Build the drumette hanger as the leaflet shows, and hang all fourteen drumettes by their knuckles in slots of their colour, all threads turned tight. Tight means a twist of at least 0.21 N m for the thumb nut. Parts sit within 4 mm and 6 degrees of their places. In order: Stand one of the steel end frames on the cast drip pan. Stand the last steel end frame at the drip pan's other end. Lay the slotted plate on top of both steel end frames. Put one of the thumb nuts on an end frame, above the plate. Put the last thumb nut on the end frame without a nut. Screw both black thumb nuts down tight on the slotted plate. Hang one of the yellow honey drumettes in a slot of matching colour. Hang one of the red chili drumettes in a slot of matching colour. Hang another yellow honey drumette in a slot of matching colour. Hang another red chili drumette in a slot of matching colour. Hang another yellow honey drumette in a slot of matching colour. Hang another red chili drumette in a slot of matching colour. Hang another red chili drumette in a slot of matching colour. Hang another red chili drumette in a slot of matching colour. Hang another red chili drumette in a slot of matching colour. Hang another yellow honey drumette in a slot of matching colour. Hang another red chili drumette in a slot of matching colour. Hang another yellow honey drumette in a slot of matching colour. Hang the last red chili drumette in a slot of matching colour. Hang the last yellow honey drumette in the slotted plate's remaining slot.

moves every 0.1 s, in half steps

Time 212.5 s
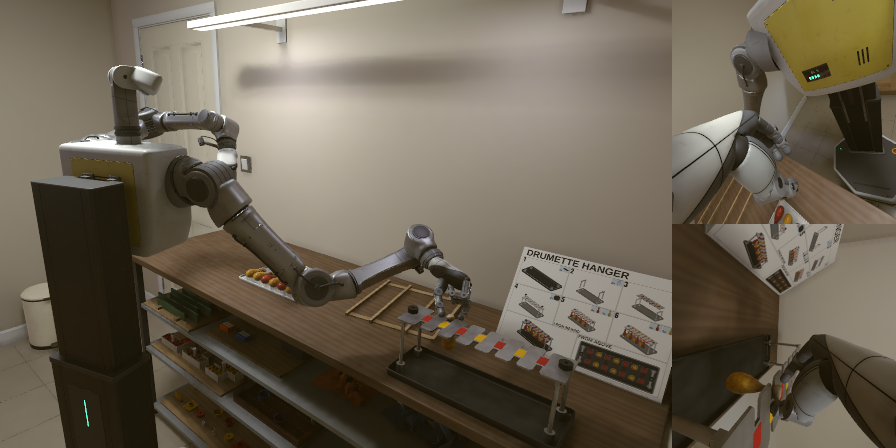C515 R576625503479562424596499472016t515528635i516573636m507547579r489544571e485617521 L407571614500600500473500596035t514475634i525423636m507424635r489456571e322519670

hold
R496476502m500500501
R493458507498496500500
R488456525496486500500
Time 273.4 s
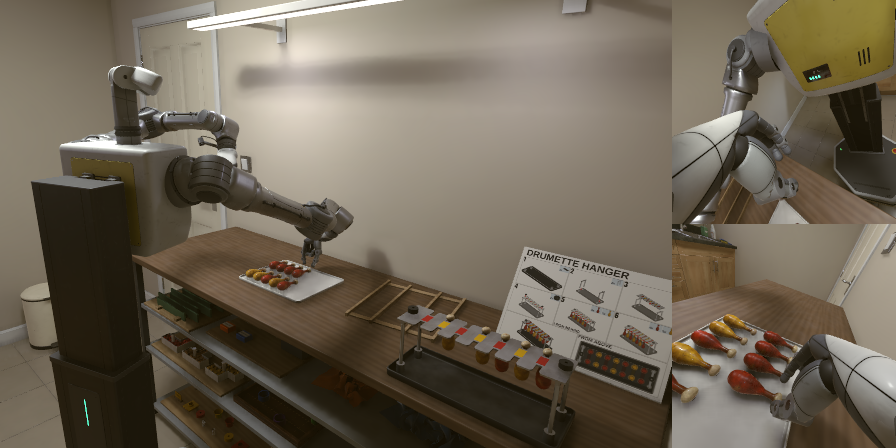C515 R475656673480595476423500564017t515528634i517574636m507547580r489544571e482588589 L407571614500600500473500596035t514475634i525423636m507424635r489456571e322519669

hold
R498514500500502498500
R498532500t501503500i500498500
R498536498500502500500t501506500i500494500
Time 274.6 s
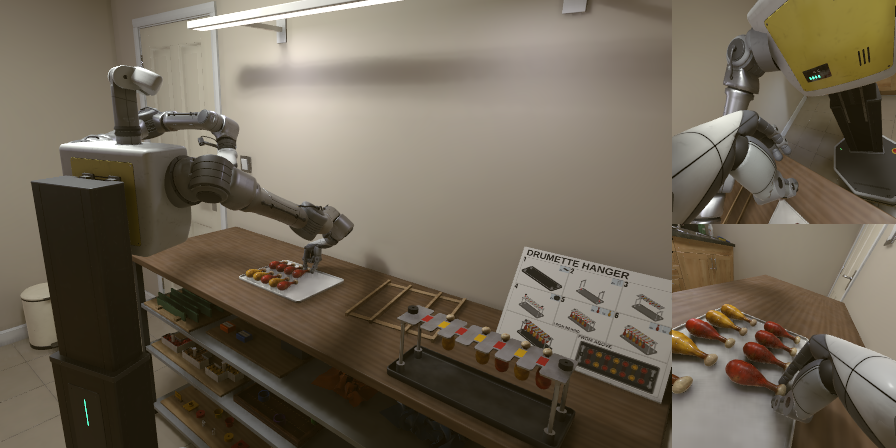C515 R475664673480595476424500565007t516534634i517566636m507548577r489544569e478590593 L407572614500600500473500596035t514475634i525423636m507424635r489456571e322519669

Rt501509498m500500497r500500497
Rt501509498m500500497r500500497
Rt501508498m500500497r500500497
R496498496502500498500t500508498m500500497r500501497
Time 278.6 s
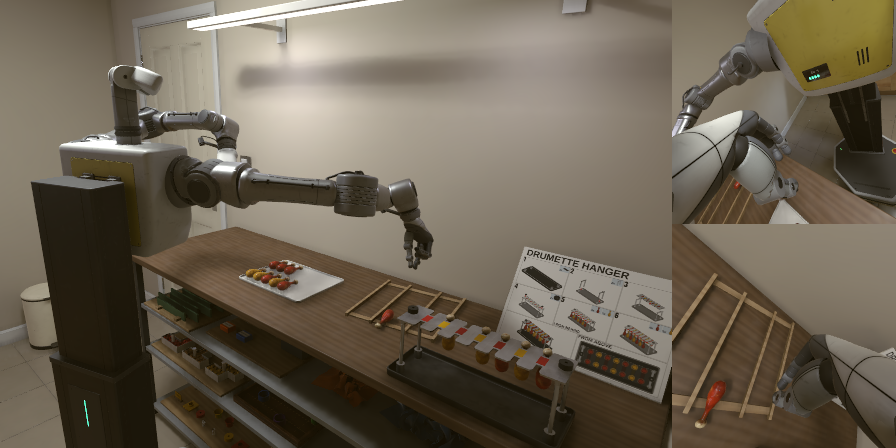C515 R564620576485589456577538552000t517540634i517560636m507547580r489544571e511549506 L407572614500600500473500596035t514475634i525423636m507424635r489456571e322519670

Rt501504500i501495500
Rt501504500
Rt500501500i500498500
Rt501506498i501494498m500500499r500500499
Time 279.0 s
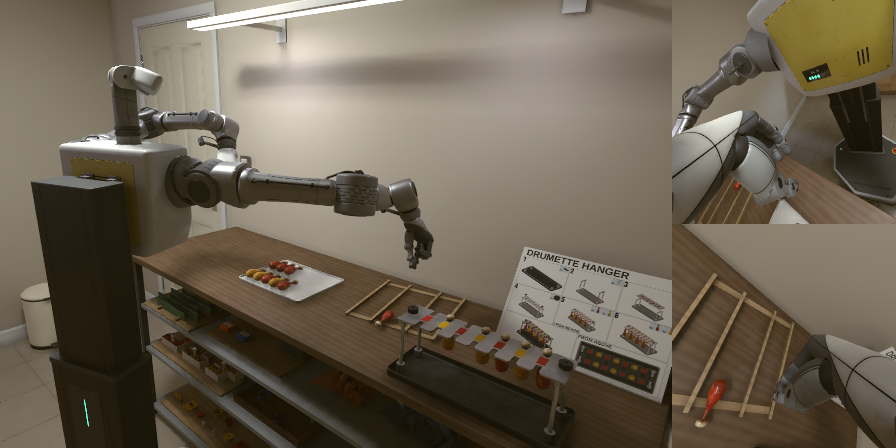C515 R564619576485589456577538552000t517543635i518557636m507547580r489544571e511549506 L407571614500600500473500596035t514475634i525423636m507424635r489456571e322519670

R494488499502494502500t500503498i500496498
R489474495507486505500t499495500i499506500
R483464488511472509500t498486500i499515500m500500501r500500501
R476464482513458515500t497485500i498516500m500500501
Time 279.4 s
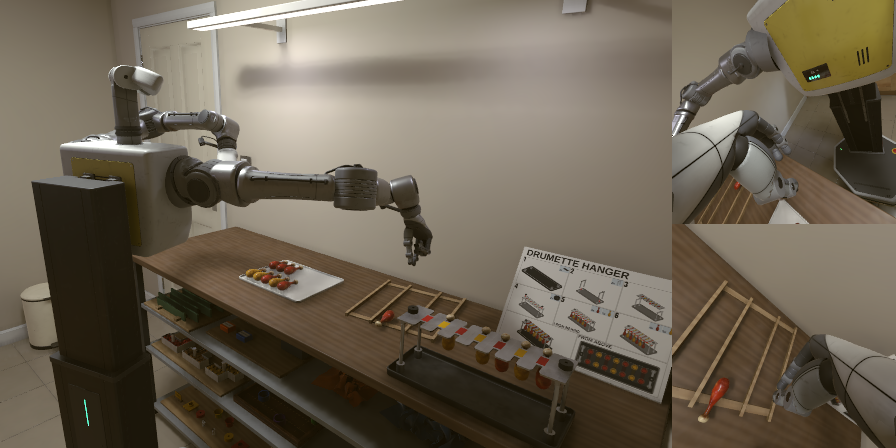C515 R562616575486590459570538561000t517539634i517562636m507547580r489544570e510543502 L407572614500600500473500596035t514475634i525423636m507424635r489456571e322519670

R472472478516446519500i499512500
R470480479516442521500
R468490479514442519500
R466496481512440517500
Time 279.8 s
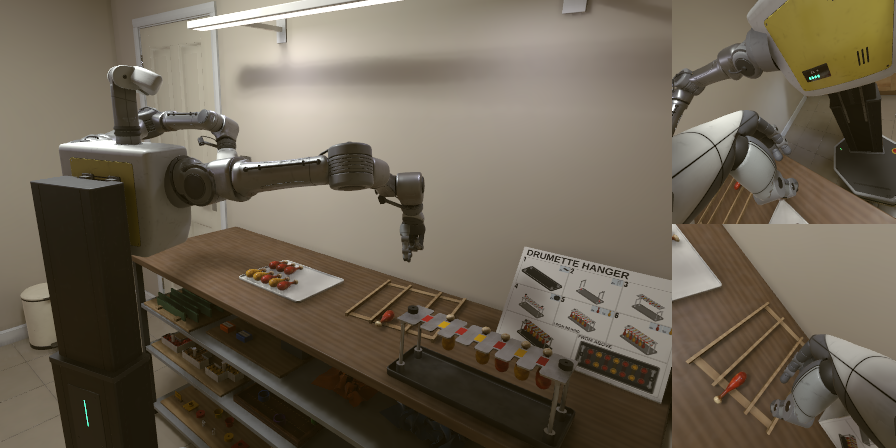C515 R557612572490592463535538586016t515528634i517573636m507547580r489544571e507530498 L407571613500600500473500596035t514475634i525423636m507424635r489456571e322519670

R462506479511438515500
R460516478511438511500
R458528476512440505500
R456540476516440501500
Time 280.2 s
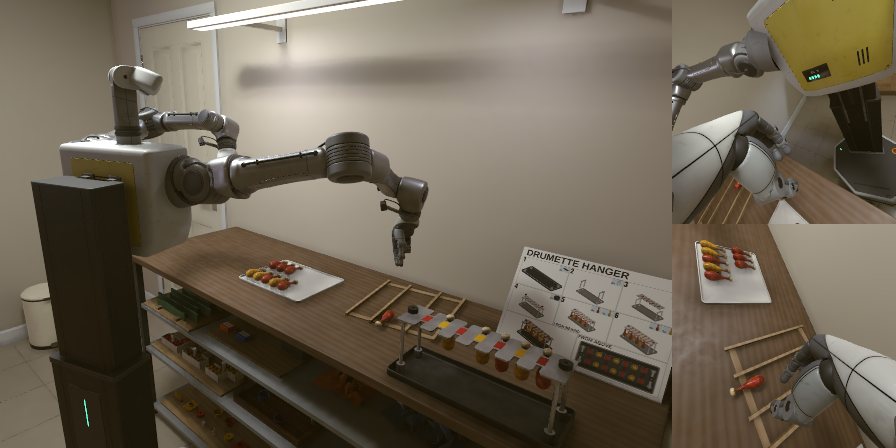C515 R551615569498594467497533594016t515528634i517573636m507547580r489544571e506526497 L407572614500600500473500596035t514475634i525423636m507424635r489456571e322519670

R456552476518440496500
R457560474521442492500
R463568473525444492500
R467574473529444491500e495578448
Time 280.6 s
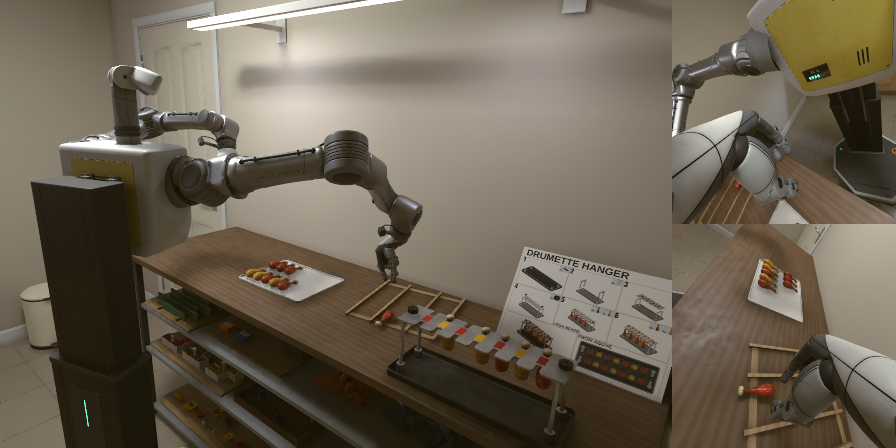C515 R543627565513598482459522589016t515528634i517573636m507547580r489544571e505528493 L407571614500600500473500596035t514475634i525423636m507424635r489456571e322519670

R469580473533446491500e490608437
R473582472533450493500e484624439
R478580476530456495500e482628455
R482572484524464496500
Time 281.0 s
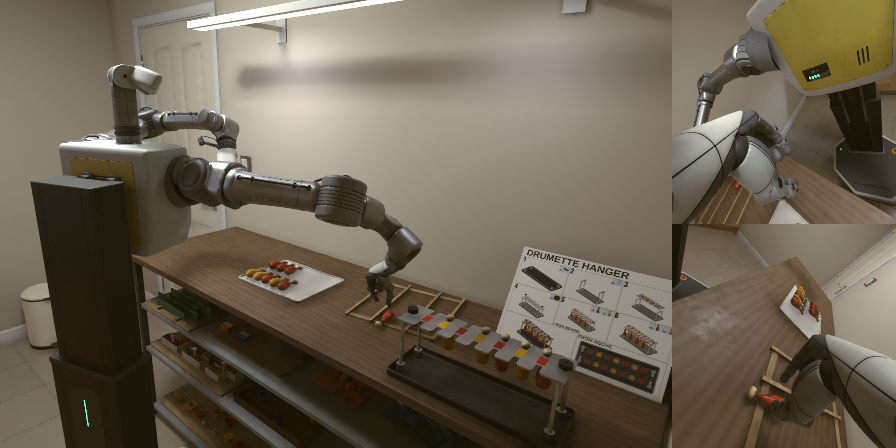C515 R538646561520597514427505568016t515528634i517573636m507547580r489544571e502551481 L407571613500600500473500596035t514475634i525423636m507424635r489456571e322519670

R487560489518474496500
R491544495510486499500
R494528497504494500500
R498510498502498500500
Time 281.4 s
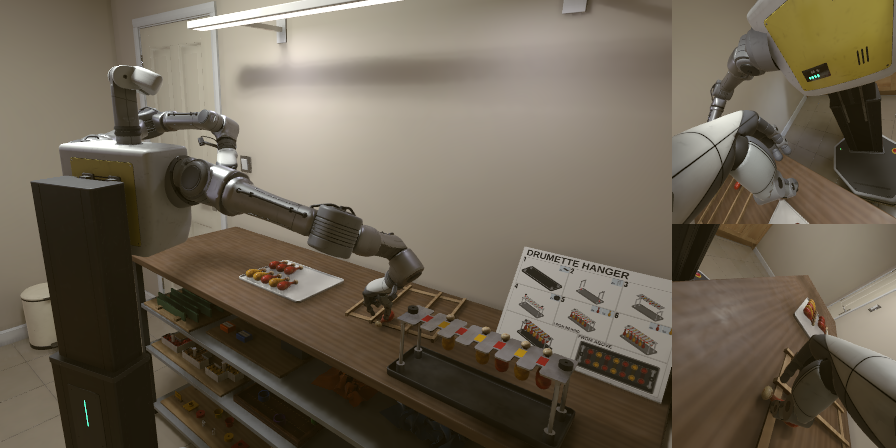C515 R536656560518595525419500559016t515528634i517573636m507547580r489544571e499565479 L407572614500600500473500596035t514475634i525423636m507424635r489456571e322519670

R498500498
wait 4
R498496498
hold
hold
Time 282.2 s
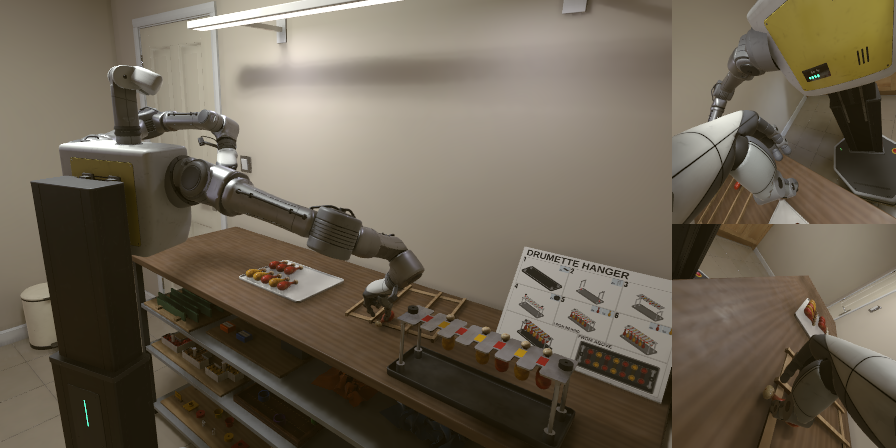C515 R536657560518595525419500559016t515528634i517573636m507547580r489544571e499565479 L407571614500600500473500596035t514475634i525423636m507424635r489456571e322519670

R498498498
R498512500500498500500
R498528502500496500500t500501500i500498500
R498534502500496500500t501505500i500495500
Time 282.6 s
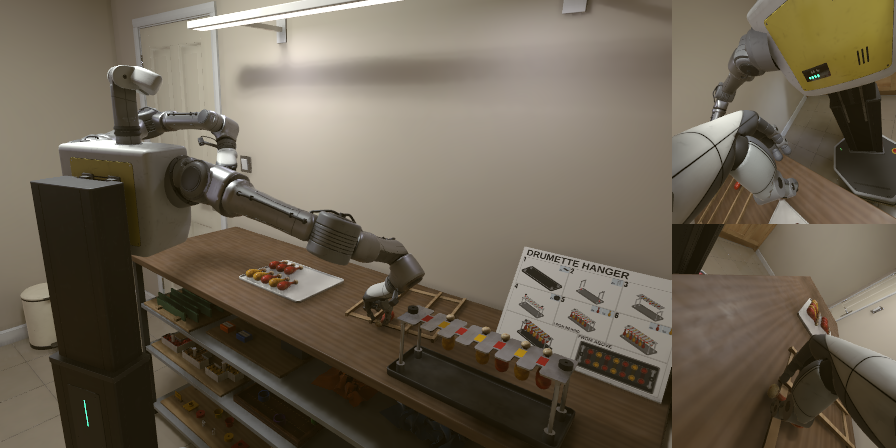C515 R536661561517595526418499557015t515528634i517573636m507547580r489544571e499568480 L407571614500600500473500596035t514475634i525423636m507424635r489456571e322519670

R496526502i500495500
R496514498i500495500
Rt500503500i500494500
Rt500503501i500494500
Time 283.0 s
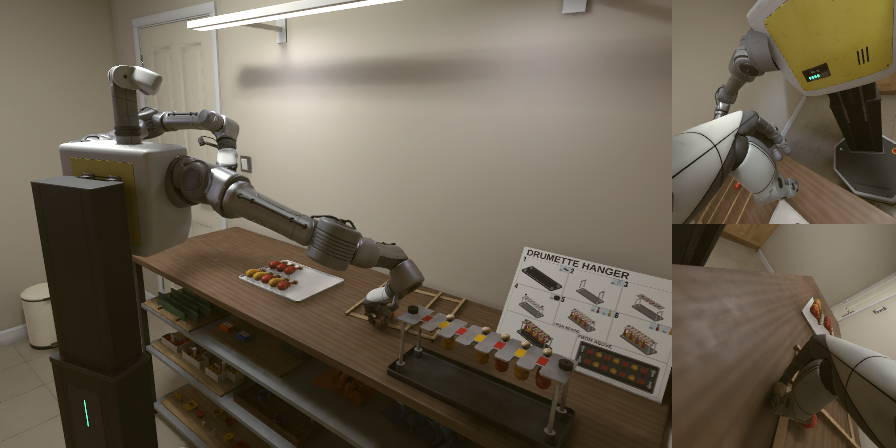C515 R536664561517595526418500557008t516533634i517566636m507547580r489544571e498572481 L407571614500600500473500596035t514475634i525423636m507424635r489456571e322519670

Ri500494500
Rt500502499i501496499
Rt500507497i501493497m500500497r500500498
Rt501509497i502492497r500500497
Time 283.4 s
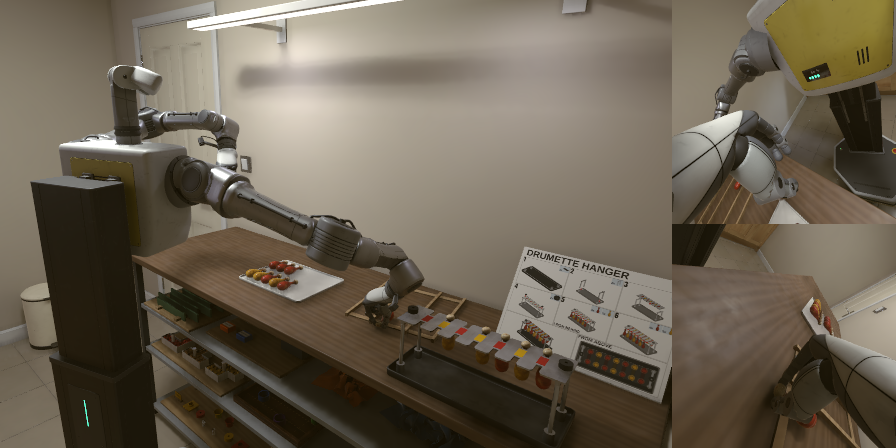C515 R536664561517595526418500557007t516533634i517564636m507547580r489544571e498572481 L407571614500600500473500596035t514475634i525423636m507424635r489456571e322519670

Rt501511497i501492497m500500496r500500497
Rt501510498i501492498m500500497r500500497
Rt501509498m500500497r500500497
R498496500498500500500t500509498m500500497r500500497
